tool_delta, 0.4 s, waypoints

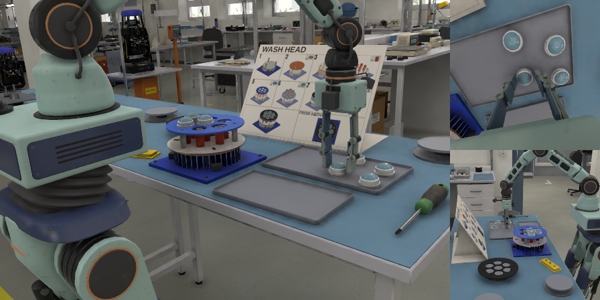R 240 334 943, 0 100 0, 71 0 -70, 48. Base. Camera 371, -2 30 95, 100 6 0

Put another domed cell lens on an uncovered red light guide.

R500500499500500500483
